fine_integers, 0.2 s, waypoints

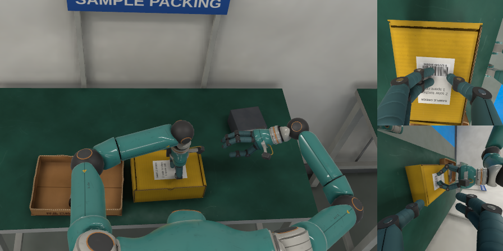R 476 -197 973, 2 88 -48, 1 48 88, 60, tips 0 -39 145, 12 38 146, -12 38 147. L 458 -22 881, 5 -2 -100, -100 -3 -5, 23, tips 0 21 145, 12 -19 146, -12 -19 147. Base. Camera -393 185 2250, 60 -16 -79, -11 -99 11
47618,-19680,97270,310,26868,16003,6028,0,-3944,14529,1152,3788,14636,-1152,3798,14655,45819,-2156,88084,-22308,21761,-790,2315,0,2113,14545,1152,-1926,14632,-1151,-1899,14652,0,0,0

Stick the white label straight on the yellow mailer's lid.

47682,-19681,97211,314,26864,16018,6057,0,-3912,14526,1151,3826,14639,-1152,3836,14658,45823,-4171,87932,-22304,21751,-874,2648,0,2388,14647,1151,-1960,14642,-1152,-1886,14657,-4,-21,-4
